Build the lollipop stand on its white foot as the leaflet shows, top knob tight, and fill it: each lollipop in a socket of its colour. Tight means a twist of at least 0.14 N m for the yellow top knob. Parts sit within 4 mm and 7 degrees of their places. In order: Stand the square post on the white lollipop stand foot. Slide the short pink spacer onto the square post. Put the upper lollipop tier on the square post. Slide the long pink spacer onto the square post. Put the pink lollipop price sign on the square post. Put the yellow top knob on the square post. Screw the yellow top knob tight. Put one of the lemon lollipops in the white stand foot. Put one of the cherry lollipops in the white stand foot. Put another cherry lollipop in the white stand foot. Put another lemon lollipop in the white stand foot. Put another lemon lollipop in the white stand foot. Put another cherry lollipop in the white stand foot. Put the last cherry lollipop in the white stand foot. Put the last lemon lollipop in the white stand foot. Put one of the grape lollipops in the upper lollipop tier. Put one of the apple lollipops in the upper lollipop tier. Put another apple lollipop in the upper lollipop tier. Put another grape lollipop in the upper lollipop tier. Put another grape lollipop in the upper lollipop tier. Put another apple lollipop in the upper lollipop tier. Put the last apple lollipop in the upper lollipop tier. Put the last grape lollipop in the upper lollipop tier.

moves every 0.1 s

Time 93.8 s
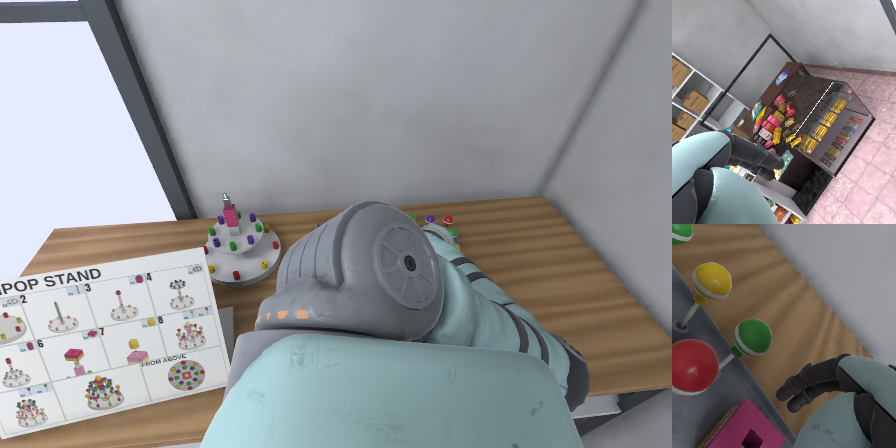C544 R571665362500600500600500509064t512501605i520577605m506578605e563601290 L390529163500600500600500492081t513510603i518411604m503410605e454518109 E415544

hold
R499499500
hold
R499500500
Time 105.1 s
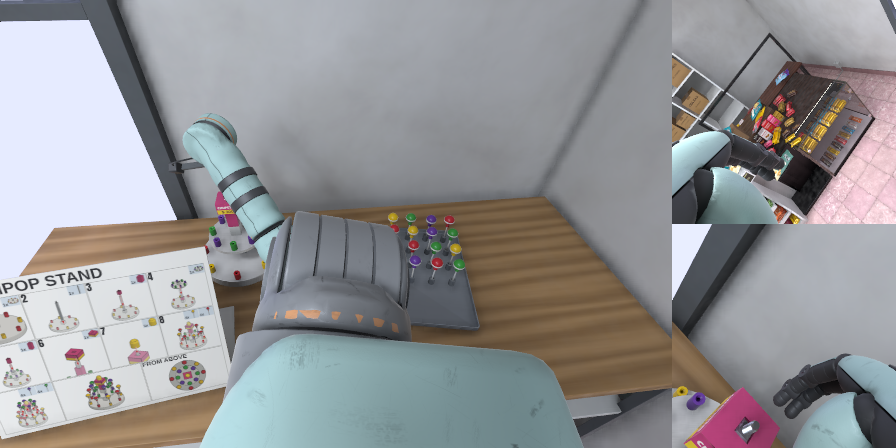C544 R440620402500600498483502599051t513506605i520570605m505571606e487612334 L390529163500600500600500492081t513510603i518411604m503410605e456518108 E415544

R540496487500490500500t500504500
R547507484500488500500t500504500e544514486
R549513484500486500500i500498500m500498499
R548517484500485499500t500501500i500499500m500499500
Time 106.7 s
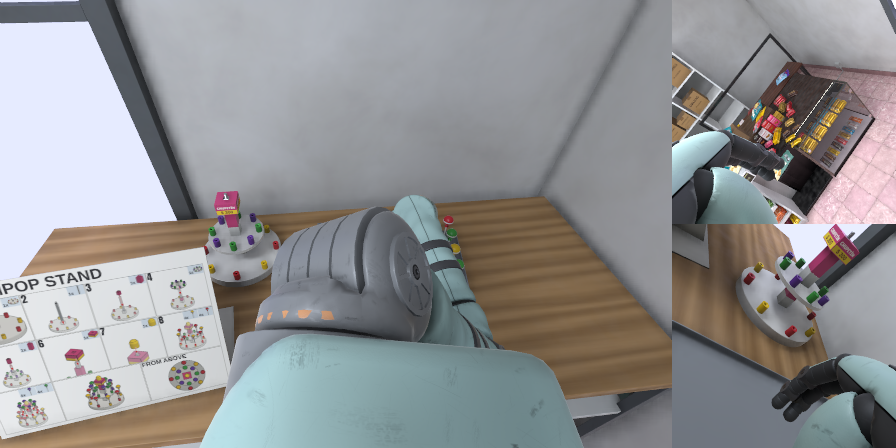C544 R520653376500600500414500550044t513511605i520568605m505568605e549614296 L390529163500600500600500492081t513510603i518411604m503410605e455518109 E415544

R543522486500487500500e511493493
R540522487499488500500e508494497
R534521489500490499500
R522518493500494499500
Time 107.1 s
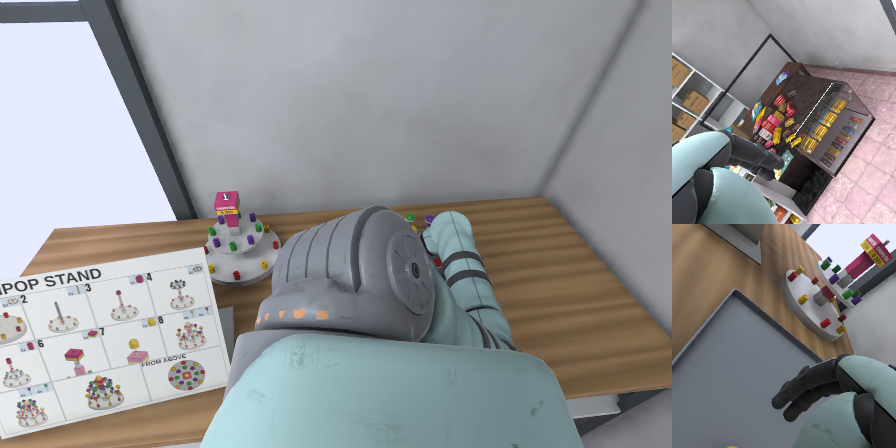C544 R536663370500600501407499535044t513511605i520568605m505568605e553611294 L390529163500600500600500492081t513510603i518411604m503410605e455518109 E415544

R510513497500497499500
R503507499
hold
hold
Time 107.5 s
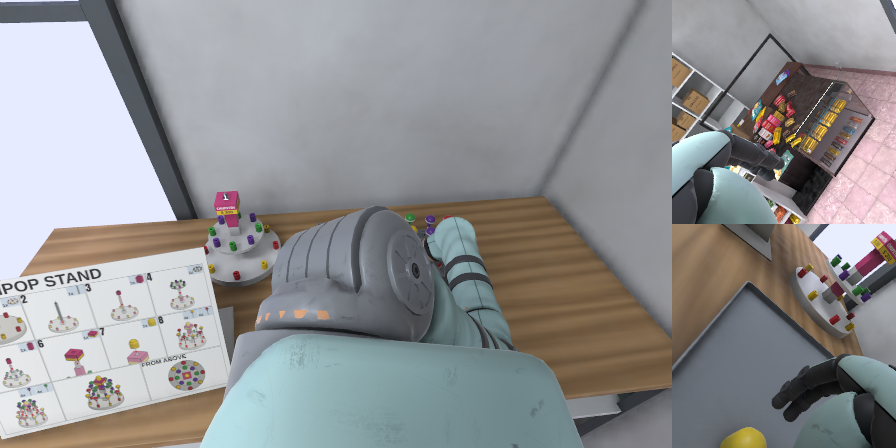C544 R538666370500600501406500534044t513511605i520568605m505568605e552612294 L390529163500600500600500492081t513510603i518411604m503410605e455518109 E415544

hold
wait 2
R499499501
R498499501
hold
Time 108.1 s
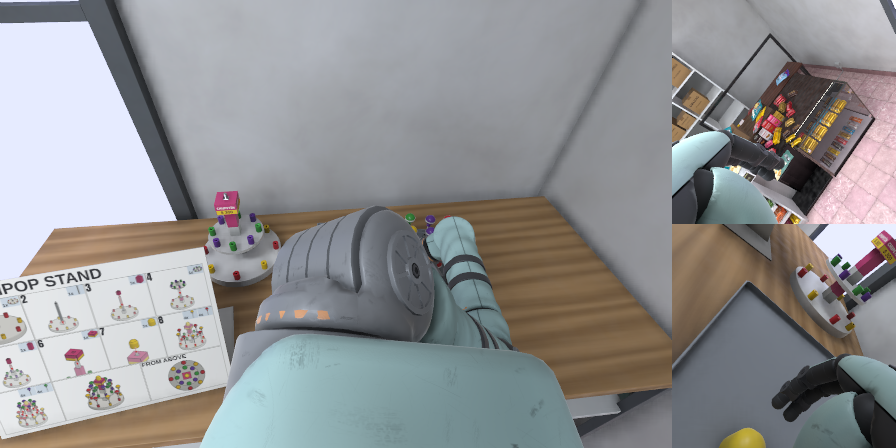C544 R538666370500600500406500534044t513511605i520568605m505568605e552612294 L390529163500600500600500492081t513510603i518411604m503410605e455518109 E415544

hold
hold
R501505500
R501512501499499501500t500503500i500497500m500497500
R500516501t500505500i500495500m500495500
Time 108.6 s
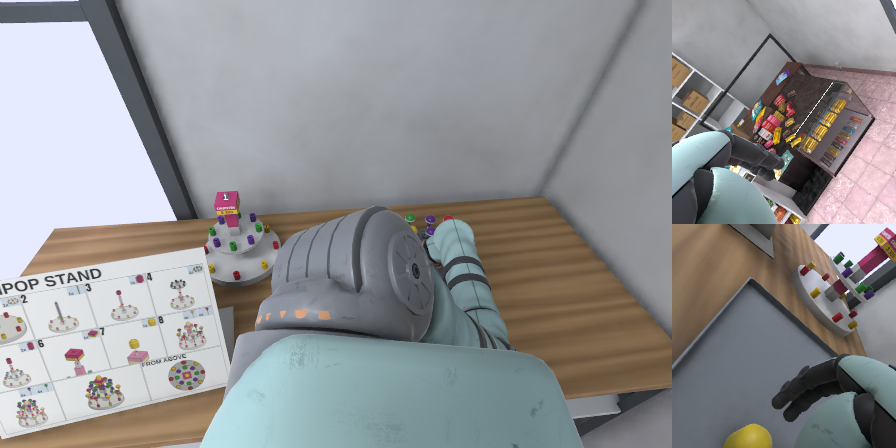C544 R538669370500600500406500533043t513512605i520567605m505567605e551612296 L390529163500600500600500492081t513510603i518411604m503410605e455518109 E415544

R500517500i500495500m500495500
R500512500t500505500i500495500m500495500
R500506500t500504500i500495500m500495500
Rt500504500i500495500m500495500
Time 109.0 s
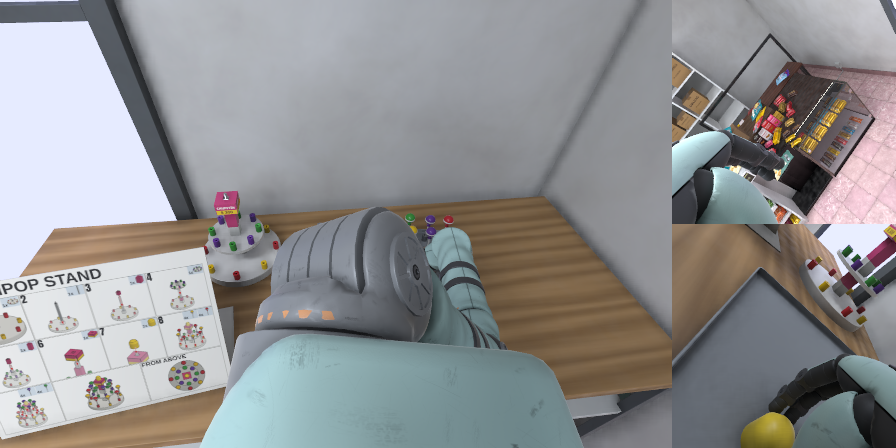C544 R538675370499600499406499533031t513517605i520561605m505561605e549614297 L390529163500600500600500492081t513510603i518411604m503410605e455518108 E415544

R499499500t500505500i500495500m500495500
Rt500505500i500495500m500495500
Rt500500499i500497500m500499500
Rt500506499m500498499
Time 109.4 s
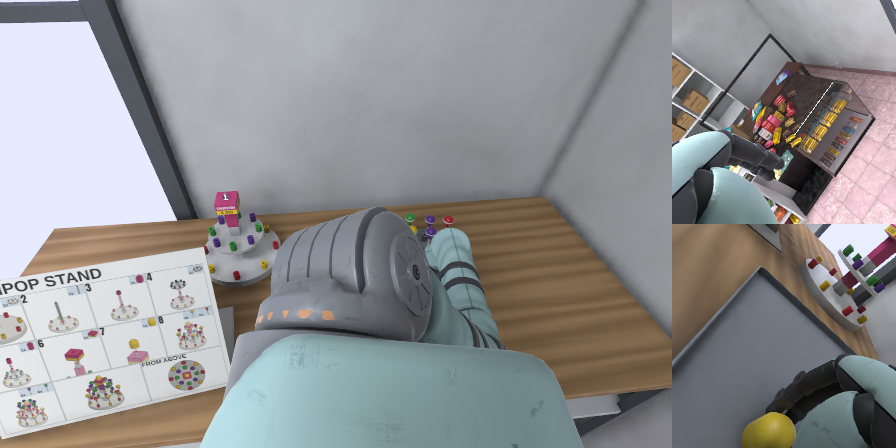C544 R538675370499600500406500533025t513519605i520557606m505557606e549614297 L390529163500600500600500492081t513510603i518411604m503410605e455518109 E415544

Rt501512497i499496499m500496498
R499498500t501516496i499495498m500494497
R497491501i499494498
R492483502500498500500i499493498m499492498
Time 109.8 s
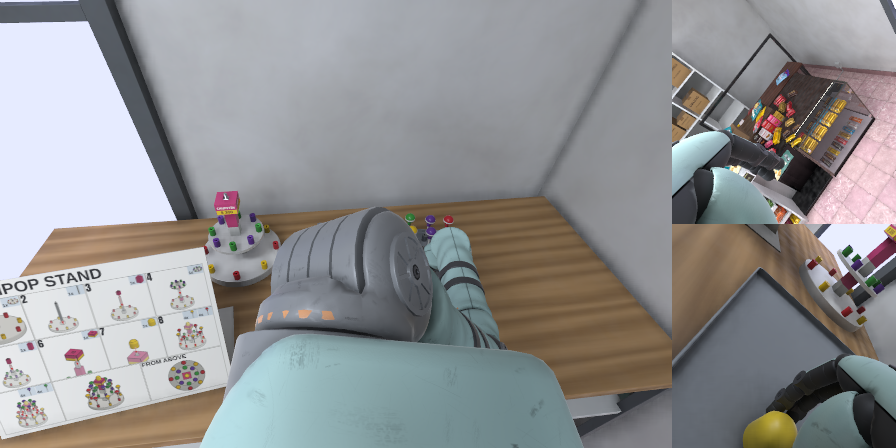C544 R538673371499600500406500533023t513521604i520557605m506557605e550613297 L390529163500600500600500492081t513510603i518411604m503410605e455518109 E415544

R480477506500496500500e501499502
R469474510500495500500
R461474513500494500500
R457474514500493500500
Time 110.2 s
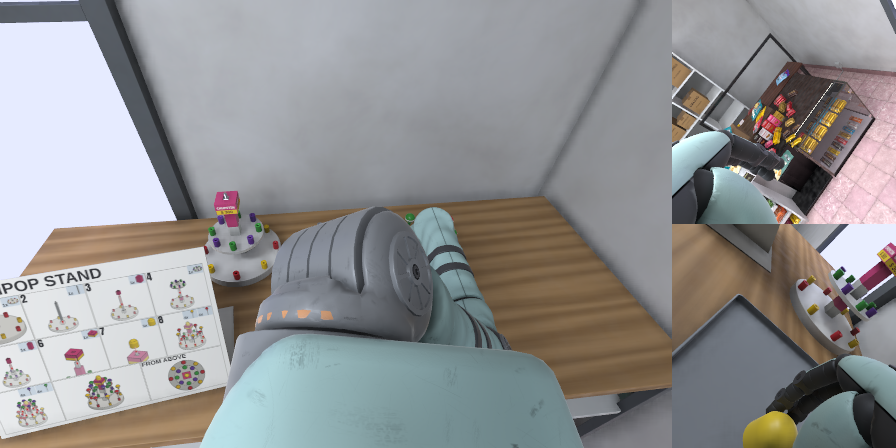C544 R525663375500600500403500526023t513521604i520557605m505557605e550612300 L390529163500600500600500492081t513510603i518411604m503410605e455518109 E415544

R456474514500493500500e495498521
R456474514500493501500e492498524
R456474513499493501500e492497527
R457474513499492500500e491495530
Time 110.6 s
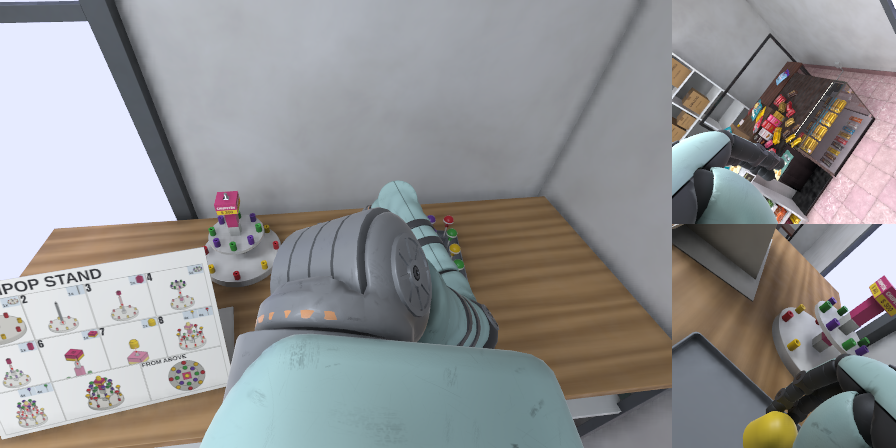C544 R506652380500600499401500515023t513521604i520557605m505557605e547611310 L390529163500600500600500492081t513510603i518411604m503410605e455518108 E415544

R457474514500492500500
R457473514500492501500
R456474513500492501500
R457474513500492501500e479491532
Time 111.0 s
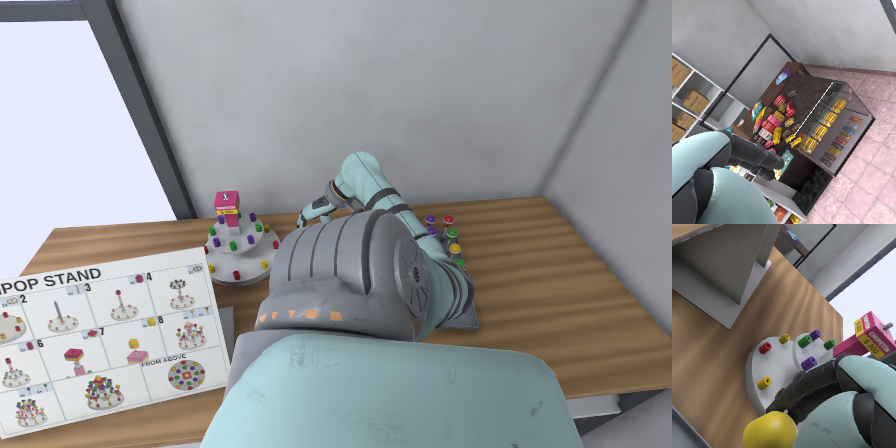C544 R487641386500600499400500503023t513521604i520557605m505557605e542607325 L390528163500600500600500492081t513510603i518411604m503410605e455518108 E415544

R457474514500492501500
R457473514501493500500
R457473513501493500500
R457473513500493501500
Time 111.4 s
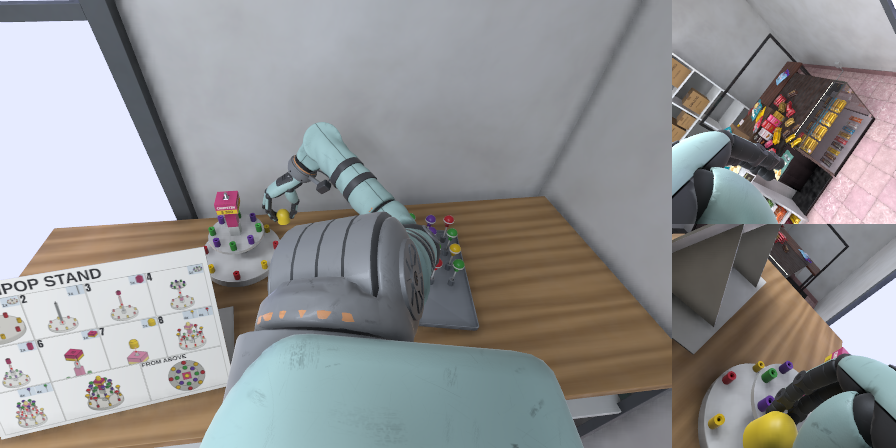C544 R468630393501600499400501491023t513521604i520557605m505557605e531601340 L390529163500600500600500492081t513510603i518411604m503410605e455518108 E415544

R457474513500493501500e464484527
R457474513500493500500e461483524
R457473513501493500500
R458474512501494500500
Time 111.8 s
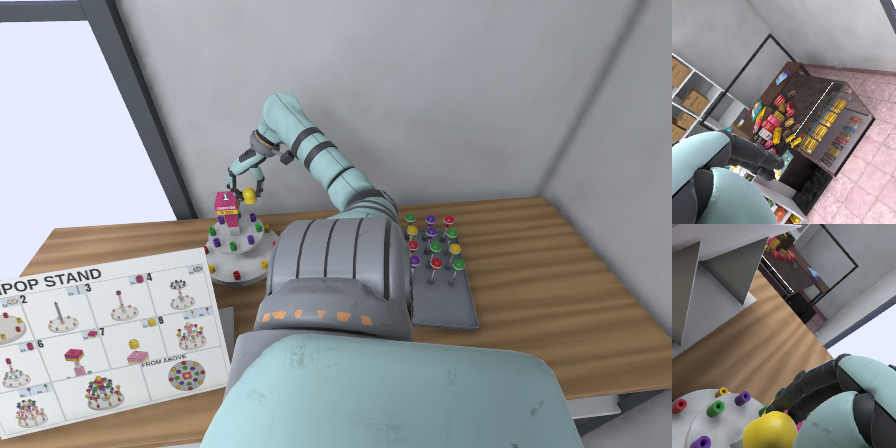C544 R449619399501600499402500480023t513521604i520557605m505557605e514592351 L390529163500600500600500492081t513510603i518411604m503410605e455518108 E415544

R463479511501495501500
R470486509501496501500
R482497505501497501500
R493506501
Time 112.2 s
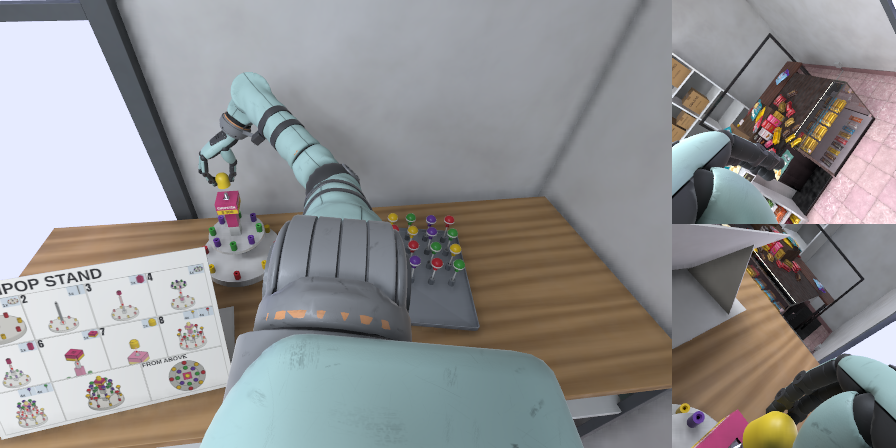C544 R436614403501600499404500474023t513521604i520557605m505557606e500585356 L390529163500600500600500492081t513510603i518411604m503410605e456518108 E415544

R499505499
R501501499500500500500
hold
hold
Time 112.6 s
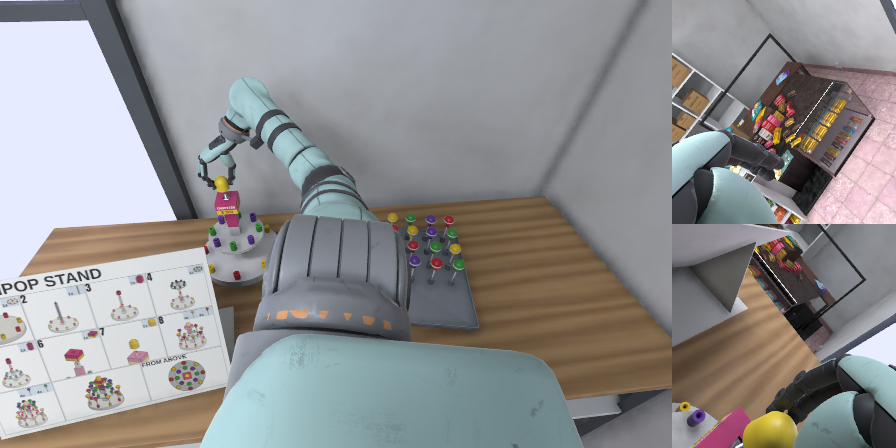C544 R435616403500600499404500473023t513521604i520557605m505557606e498586356 L390529163500600500600500492081t513510603i518411604m503410605e455518108 E415544

hold
hold
R502497498
hold
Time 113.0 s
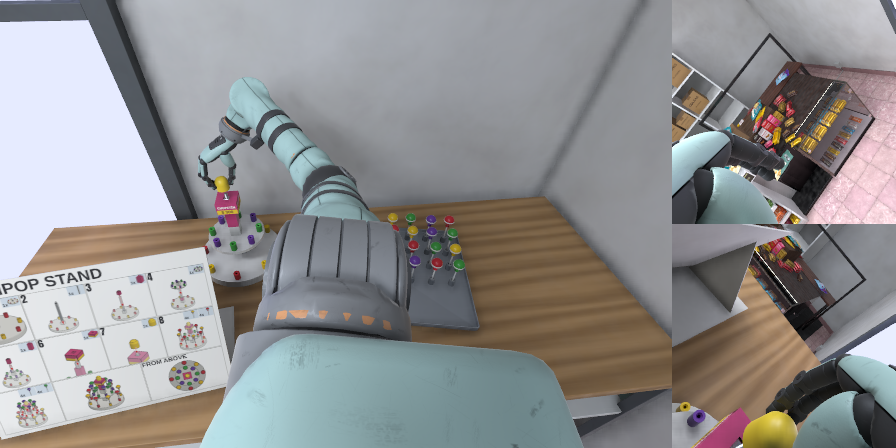C544 R435616403501600499404500473023t513521604i520557605m505557606e499586356 L390529163500600500600500492081t513510603i518411604m503410605e455518108 E415544

R502497498
hold
hold
R501498499
R501499499
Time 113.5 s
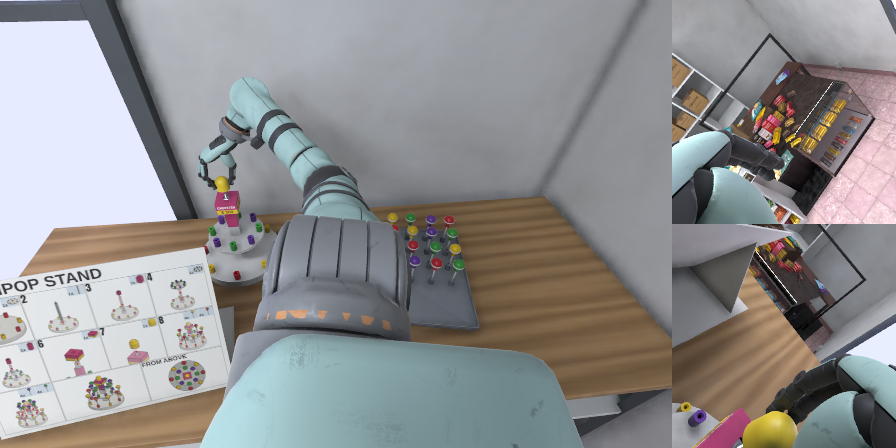C544 R435616403500600499404500473023t513521604i520557605m505557606e499586356 L390529163500600500600500492081t513510603i518411604m503410605e455518108 E415544

R501501499501500501500
R501502499
R502503499501500501500
R502503499
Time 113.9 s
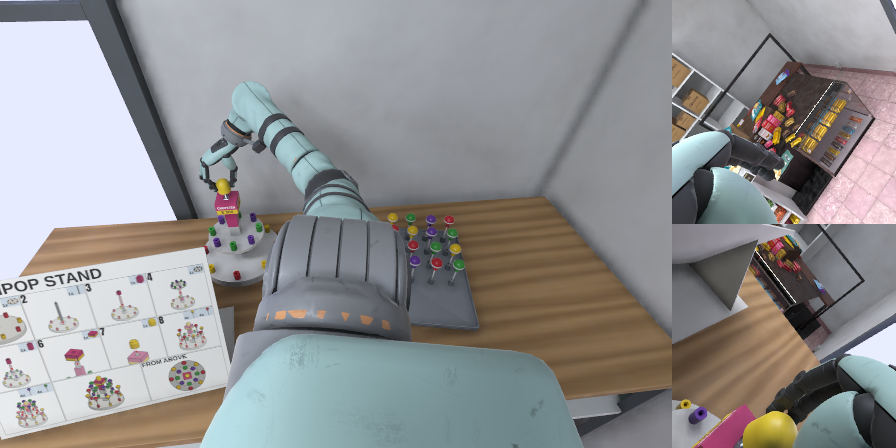C544 R436618403499600500404499473023t513521604i520557605m505557606e500587355 L390529163500600500600500492081t513510603i518411604m503410605e455518108 E415544

R501502499501500501500
R501503499
R501504499t500513497i499492498m501492497
R501504499
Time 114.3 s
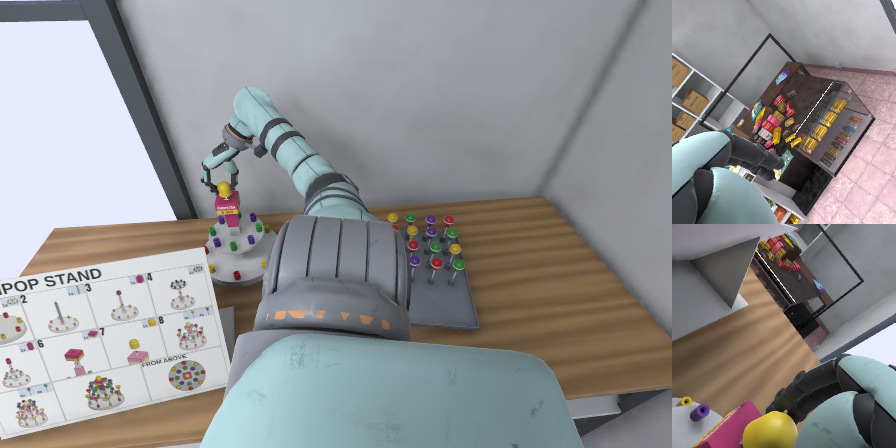C544 R435620403498600501404499473023t513521604i520556605m505557605e500588354 L390529163500600500600500492081t513510603i518411604m503410605e455518108 E415544

R501504499
R501503499
hold
hold
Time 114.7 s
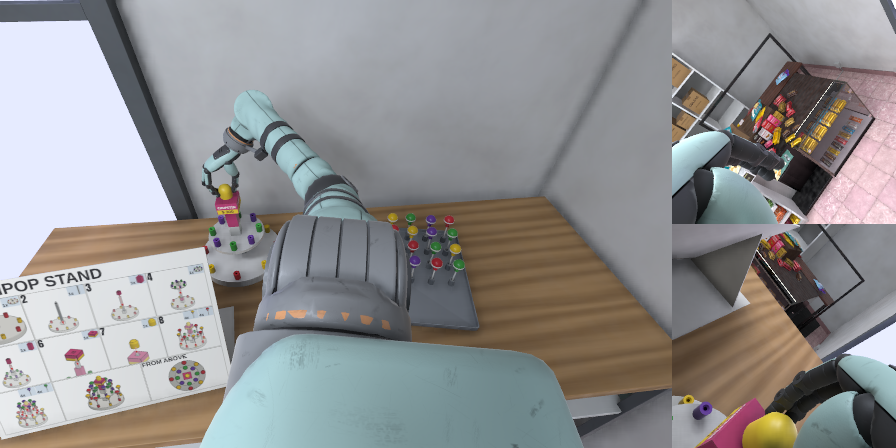C544 R436622403498600501404499473023t512520604i520556605m506556605e500589354 L390529163500600500600500492081t513510603i518411604m503410605e455518108 E415544

R501498499500511500500
R501498499499524500500e516515491
R501499498499537501500
R501499498500547501500t503514496i498494498
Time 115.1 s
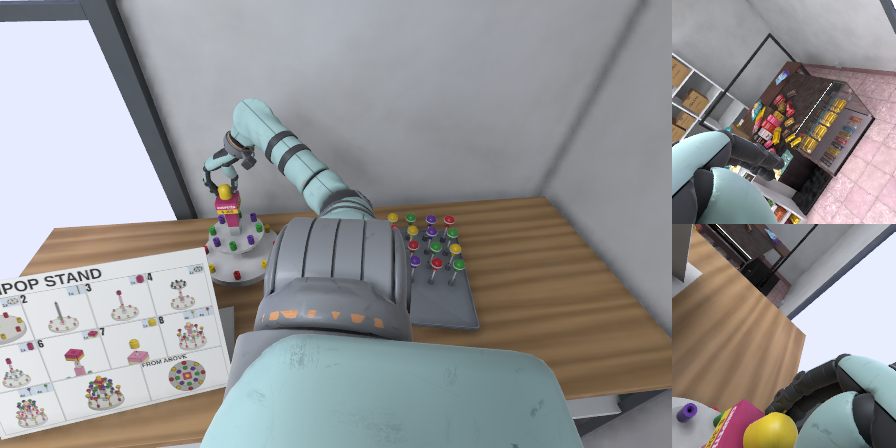C544 R435622403499600501401499516023t510521604i521555605m506556605e506594351 L390529163500600500600500492081t513510603i518411604m503410605e455518108 E415544

R502498498500551501500e519516487
R501499499499552501500
R500499499499552501500e494514490
R500499499499552501500
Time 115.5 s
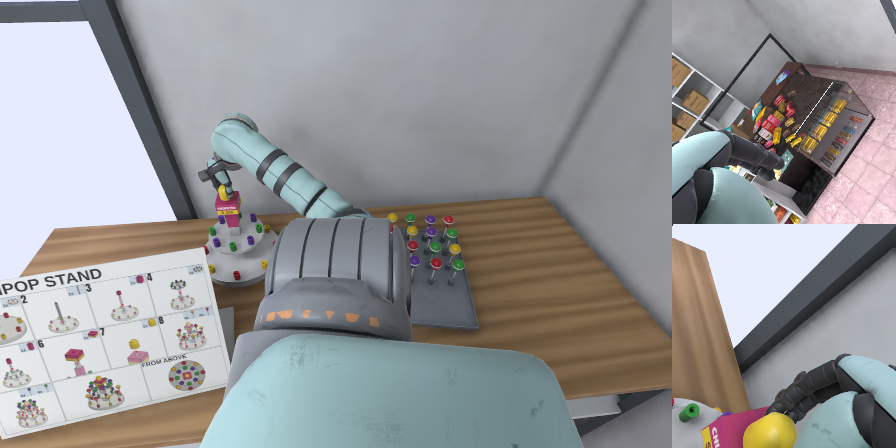C544 R435622403498600500442499581023t512520604i520555605m506556605e509601346 L390529163500600500600500492081t513510603i518411604m503410605e455518108 E415544

R500498499500552500500t504515497
R500498500500553500500
R500498500499553500500
R500498499499552499500
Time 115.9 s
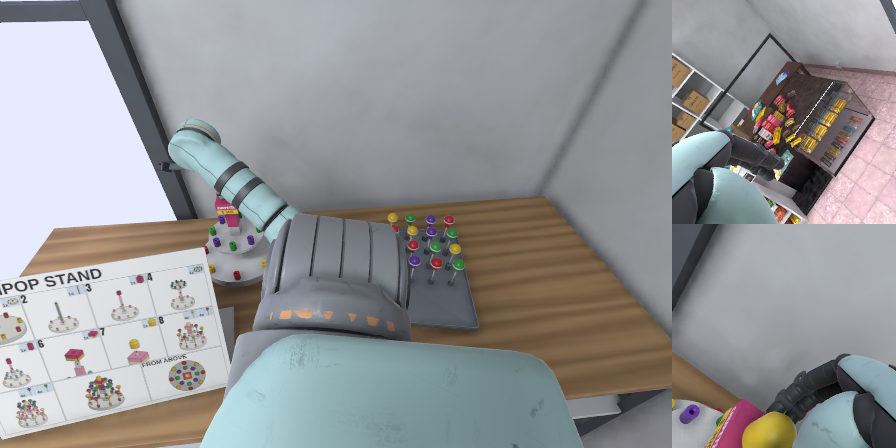C544 R436622403497600500517500598023t513520605i520556605m506556605e492607341 L390529163500600500600500492081t513510603i518411604m503410605e455518108 E415544

R500498499499552499500
R500498498499553499500
R501498498499553499500
R501498499499550499500
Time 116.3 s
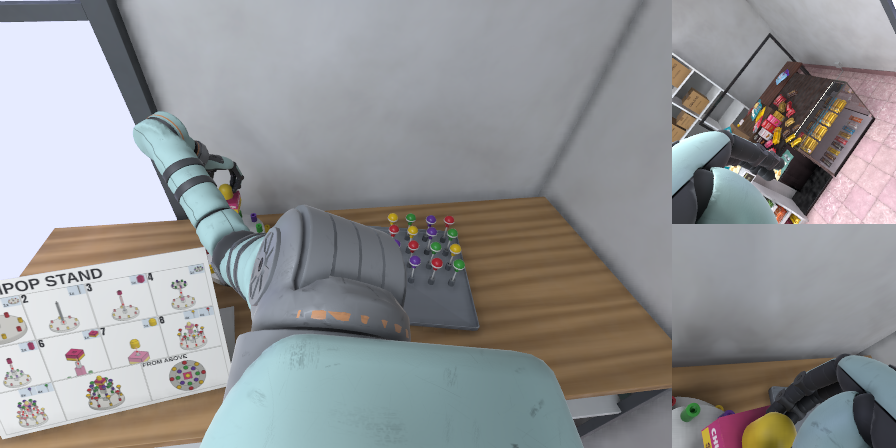C544 R436622403497600500582503556023t513520605i520556605m506556605e465602334 L390529163500600500600500492081t513510603i518411604m503410605e456518108 E415544

R501498499500541499500
R501498498500529499500t501511497i499495499m499495498e471469501
R501498498499515499500t500504500i500498500m500498500
R500498498500505499500t500499500i500501500m500501500
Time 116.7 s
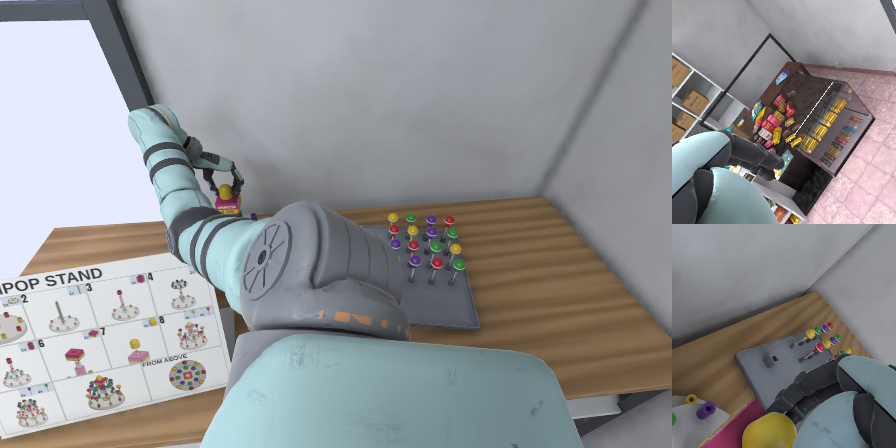C544 R436622403498600501597502523024t513519605i520556605m506556605e452589334 L391529163500600500600500492081t513510603i518411604m503410605e456518108 E415544

Rt500499500i500501500
R500498499500500500500t501499500i500502500m500502500
Rt501498500i500503500m500503500
Rt500495500i500506500m500506500
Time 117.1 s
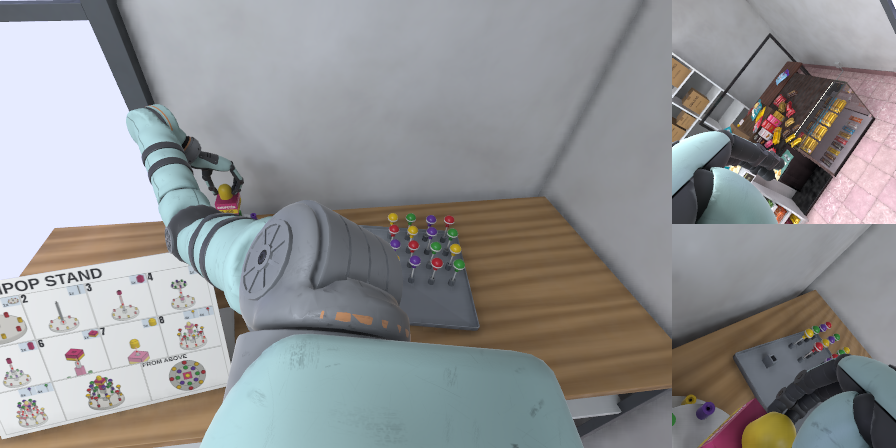C544 R436622403498600501597501523029t513517605i520559605m506559605e452589334 L391529163500600500600500492081t513510603i518411604m503410605e456518108 E415544

Rt500496500
Rt499498499
hold
R502499499500498500500
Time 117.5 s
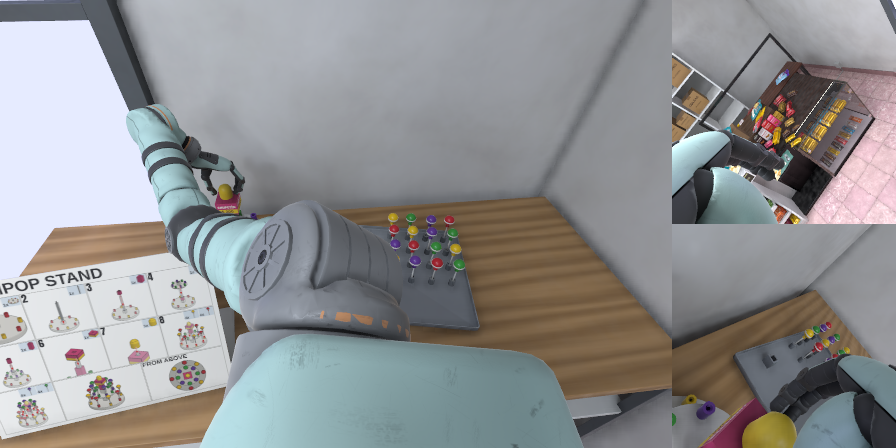C544 R436622403498600501597501523036t513514604i520563605m506564605e452589334 L391529163500600500600500492081t513510603i518411604m503410605e456518108 E415544

R502499499500489500500
R501498499500477500500e510523490
R501498500501464500500
R501499499501453500500t500501500
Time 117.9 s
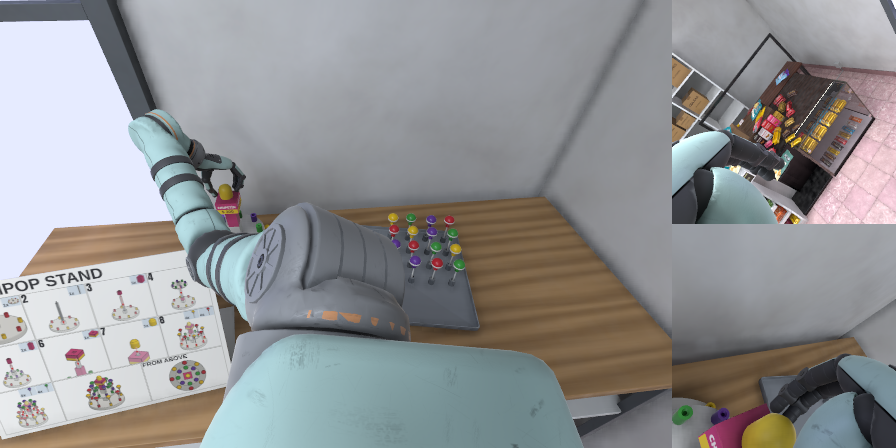C544 R436622403498600501584501554037t513514604i520563605m506564605e457598330 L391529163500600500600500492081t513510603i518411604m503410605e456518108 E415544

R501499499501449500500e550535502
R502499499501448500500
R502499499501448500500e559516514
R501498500501448500500
